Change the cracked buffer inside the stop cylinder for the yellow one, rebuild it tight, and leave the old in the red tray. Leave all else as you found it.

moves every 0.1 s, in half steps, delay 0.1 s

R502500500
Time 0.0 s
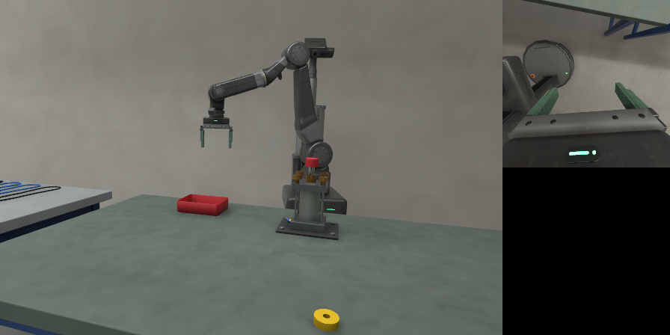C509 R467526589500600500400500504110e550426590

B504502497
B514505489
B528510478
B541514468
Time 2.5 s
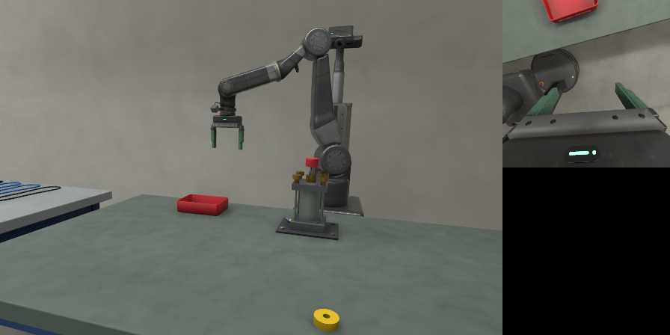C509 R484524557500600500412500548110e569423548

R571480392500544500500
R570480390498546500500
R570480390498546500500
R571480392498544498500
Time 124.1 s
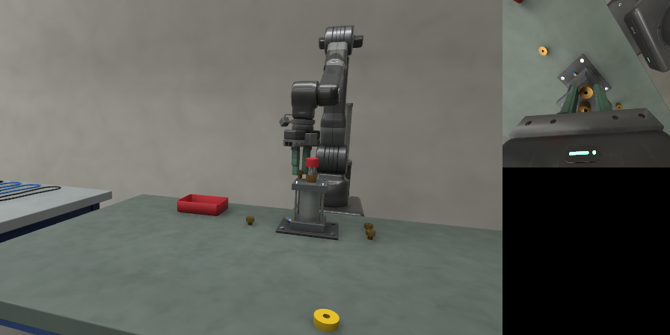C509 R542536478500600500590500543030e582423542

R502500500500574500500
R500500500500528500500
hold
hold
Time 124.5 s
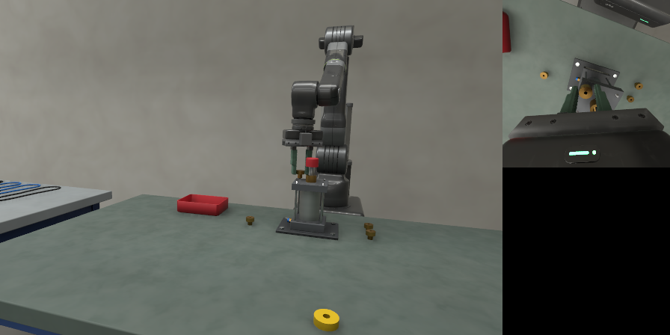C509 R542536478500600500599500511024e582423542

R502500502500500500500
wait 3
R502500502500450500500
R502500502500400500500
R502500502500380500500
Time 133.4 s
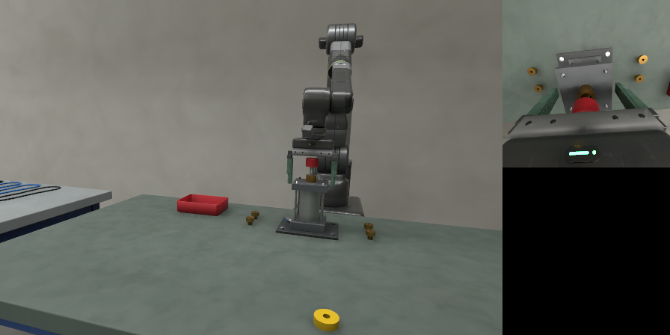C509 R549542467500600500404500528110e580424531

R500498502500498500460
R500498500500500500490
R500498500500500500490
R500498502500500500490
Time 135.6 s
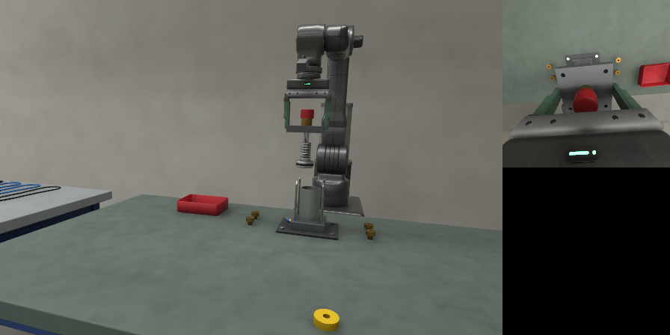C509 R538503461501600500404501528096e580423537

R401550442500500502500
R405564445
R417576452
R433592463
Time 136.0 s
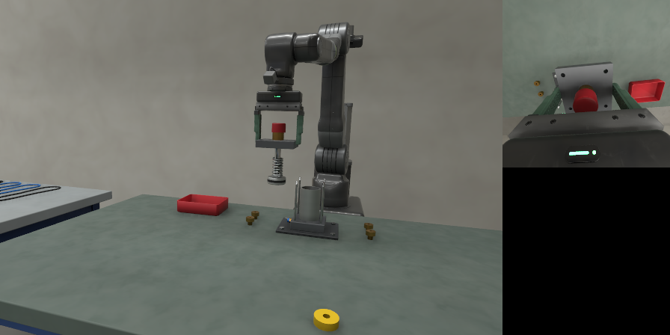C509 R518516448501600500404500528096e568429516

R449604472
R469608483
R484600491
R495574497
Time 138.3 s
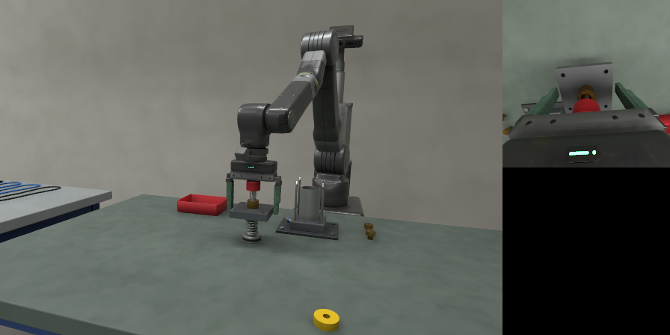C509 R507553442500600500404500526110e556440498

R505432505
R509408507
R525400516
R543414527
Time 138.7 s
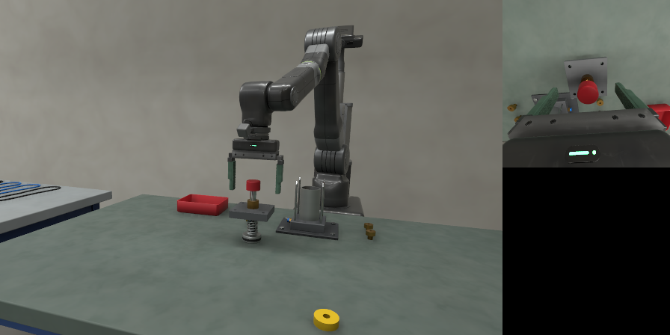C509 R511534444500600500404500526110e562434506

R566450539500502500500
R585484548500502500466
R597502556
R604506561
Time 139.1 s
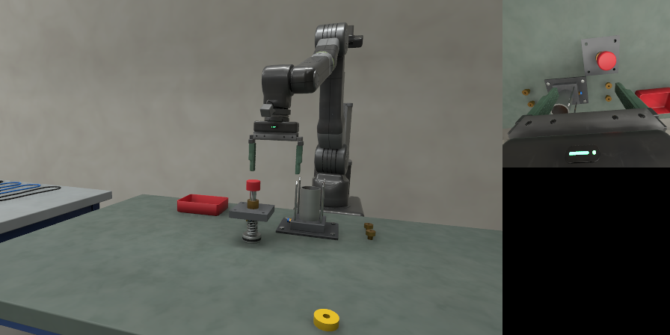C509 R526531453500600499404500527103e572427520

R606510563502502500500
R600516560
R575530546
R546546529
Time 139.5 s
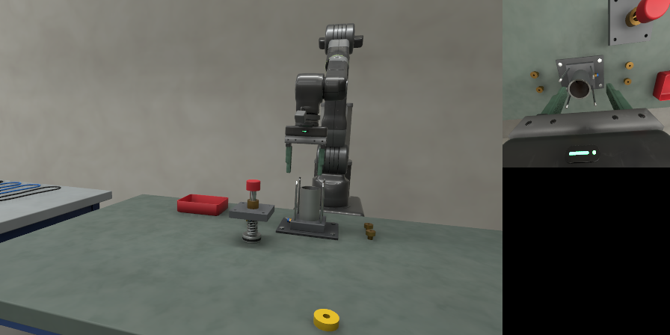C509 R547536466499600500404499528076e581424533

R520562513500502498500
R507570505
R502560500
R500544500
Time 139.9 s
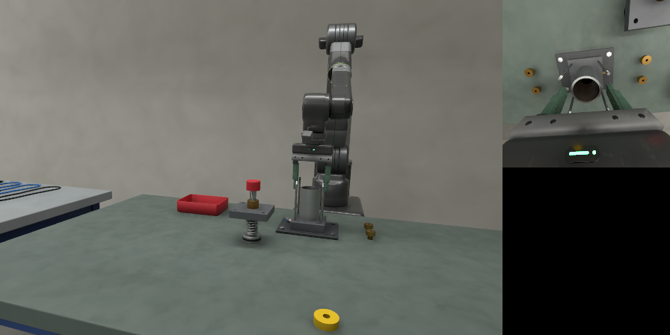C509 R549548467500600500404500529076e579425526

R500522500
R500506502500498500460
R500498502500498500460
R500498502500498500460
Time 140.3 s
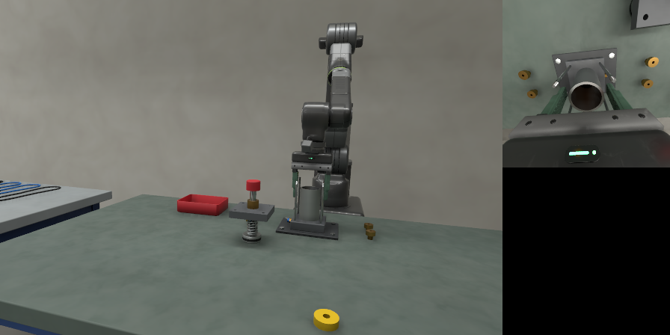C509 R549551467500600500404500528072e579426524

R500498500500498500460
R500500500500500500490
R500500502500500500490
R500500502500500500490
hold
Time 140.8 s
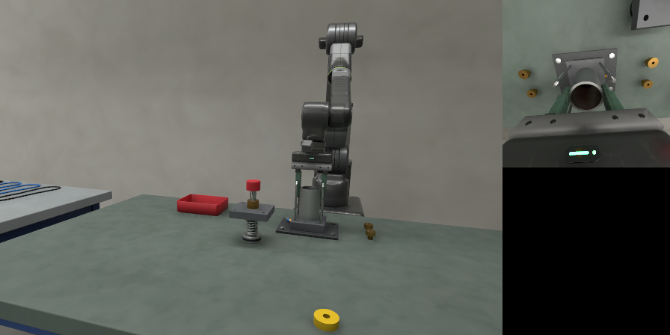C509 R549551467500600500404500528057e579426524

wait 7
R500484500
R500460500
R500424502
R500394502
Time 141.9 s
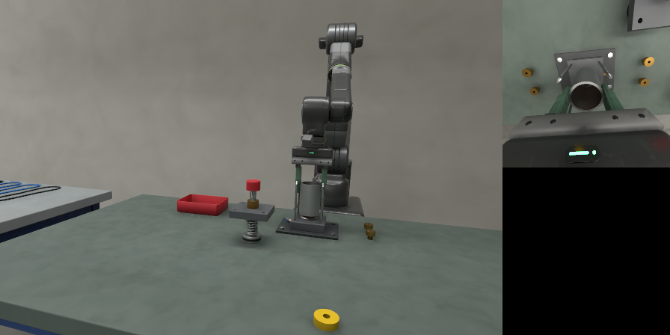C509 R549543467500600500404500528057e580424530

R500378502
R503380495
R513404471
R525436445
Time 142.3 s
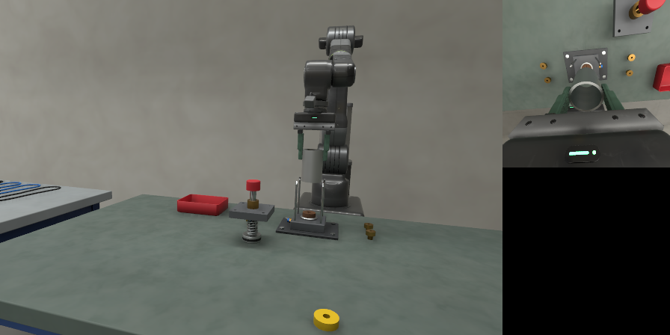C509 R550519465500600500404500528057e583422542

R540476414
R551508396
R554534389
R551550394498502500500
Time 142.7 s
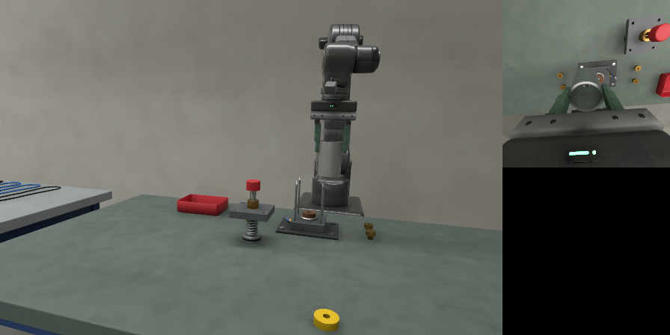C509 R560519445500600501404500528057e583425527

R544572405
R537590421
R527608443
R519614460
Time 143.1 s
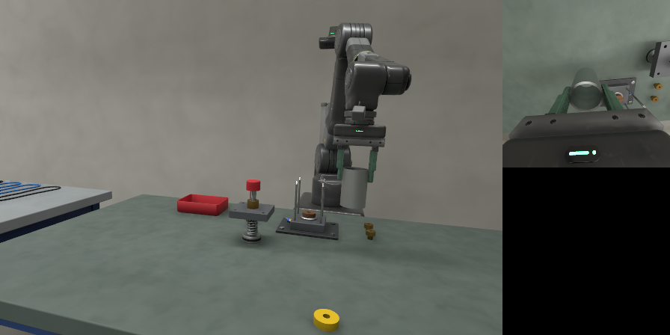C509 R569540426500600501404499528057e585432505

R511606480
R503588493
R498564502
R498542502
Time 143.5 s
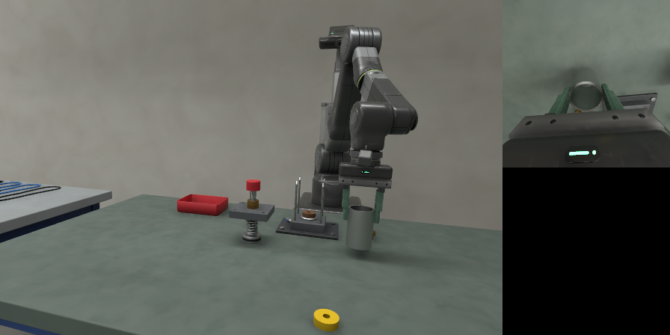C509 R570558424500600500404500528057e586438493

R499520504
R498506502500500500518
R498500502
R500500502500498500500
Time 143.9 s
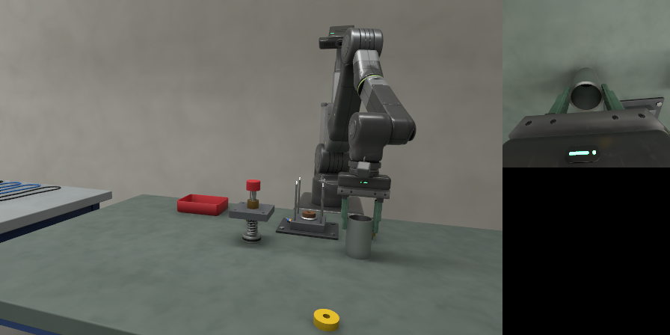C509 R570559424500600500404500528064e585439492

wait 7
R498498502
hold
hold
hold
R500482502
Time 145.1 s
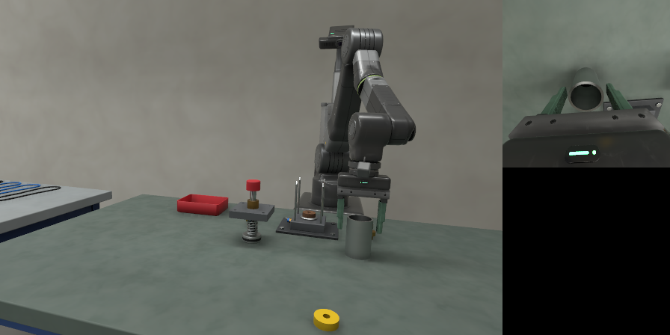C509 R570559424500600500404500528075e585439492

R499464504
R496438511
R490420522
R477422553
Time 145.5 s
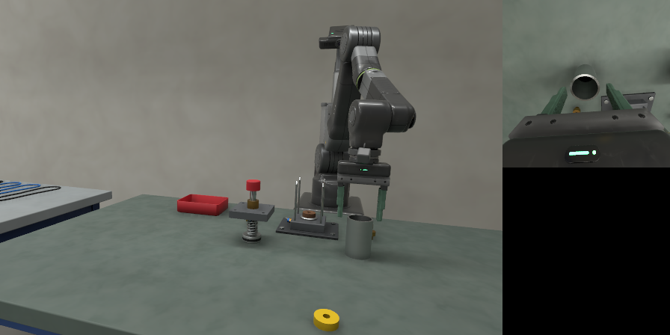C509 R568545427500600500404500527075e585434500

R463438581
R454452597
R451460602
R451464604500502500500
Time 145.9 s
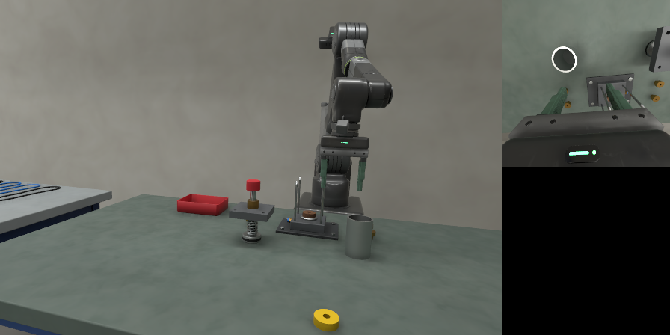C509 R559536445500600500404500528075e582427519

R453470604500502500474
R457488595
R463510579
R476540549
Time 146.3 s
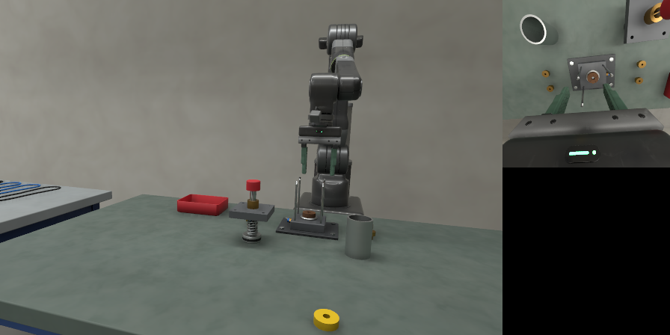C509 R550534465501600499404501528049e582423535

R489566520
R499580504
R500584502
R500584502
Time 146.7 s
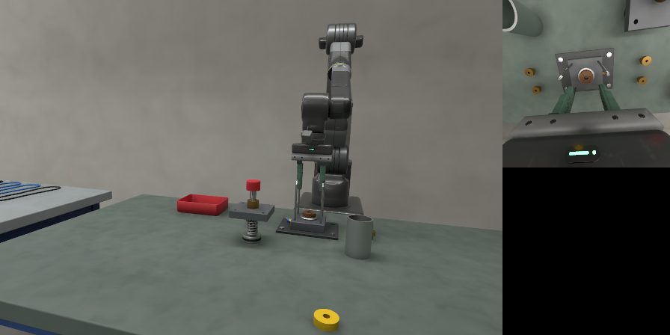C509 R548552467500600500404500528049e579425525

R500580500
R500562500
R500542502
R500520502
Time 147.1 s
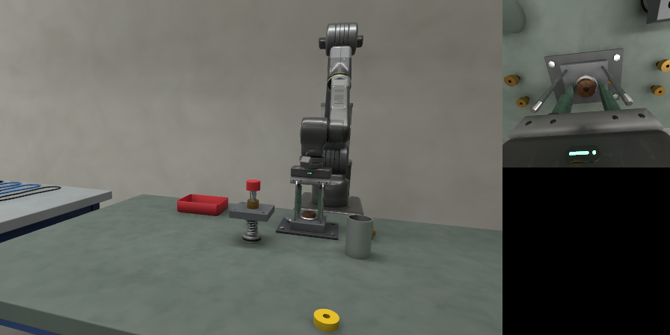C509 R548564467500600500404500528049e576429513

R500504500500500500478
hold
R502498502500498500500
hold
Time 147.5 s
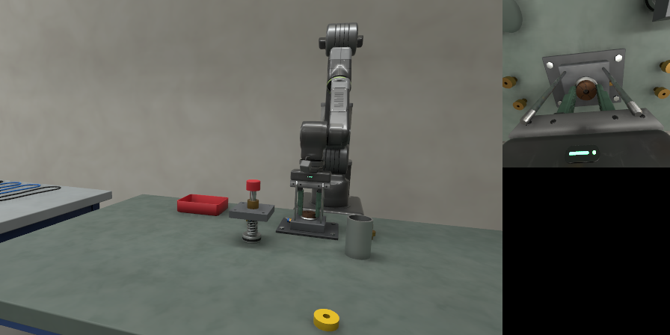C509 R548564467500600500404500528037e576429512

hold
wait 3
R500482500
R500458500
R500422502
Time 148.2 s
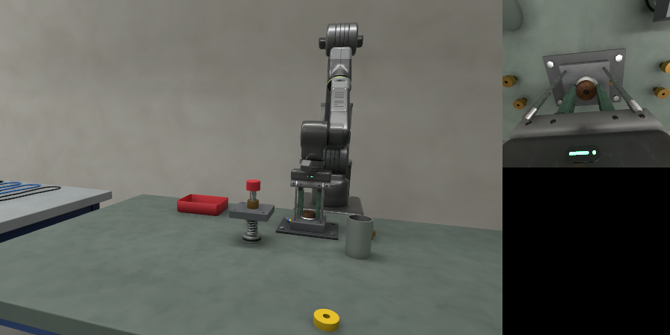C509 R549562467500600500404500528037e577428516

R500396502
R498384502
R493392505
R467422518
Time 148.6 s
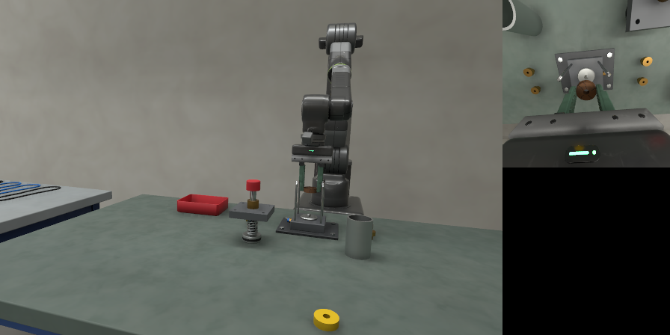C509 R548537467500600500404500528037e581423534

R436458531500498500500
R408494544
R391520553
R384534557502498502500
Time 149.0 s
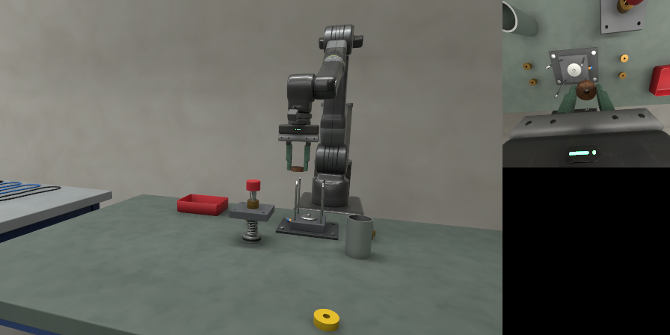C509 R530534476501600499404501527037e578423536

R384538557
R384538557500498502500
R384538557500498502500
R386538558
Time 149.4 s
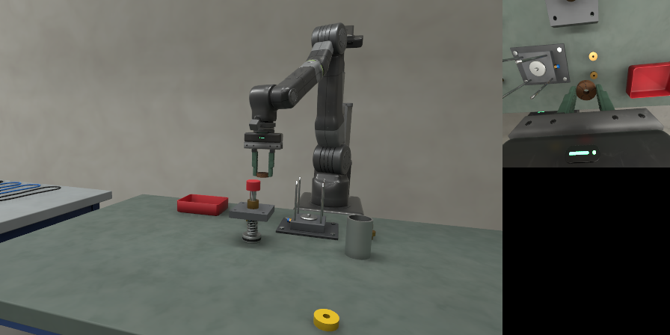C509 R508541486501600499403501525037e565426529

R386538556500498502500
R386538556
R386538556500498502500
R390538556
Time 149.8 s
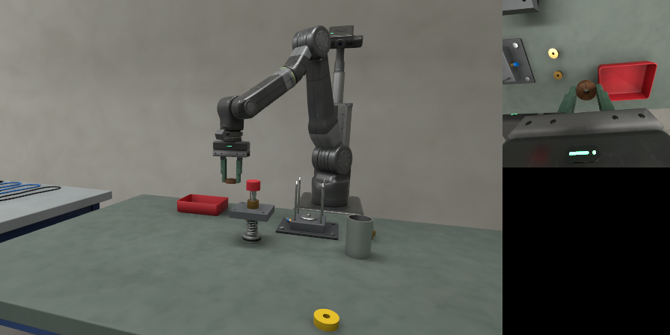C509 R484548497501600499403501524037e547432524

R399534552500498502500
R423526538
R451516525
R480508512
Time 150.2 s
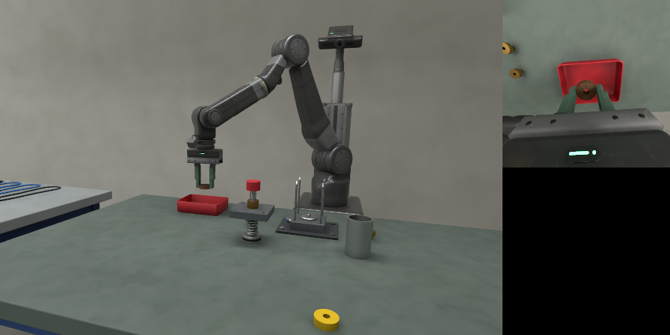C509 R464555506501600499403501523037e534439524

hold
hold
R502498500
hold
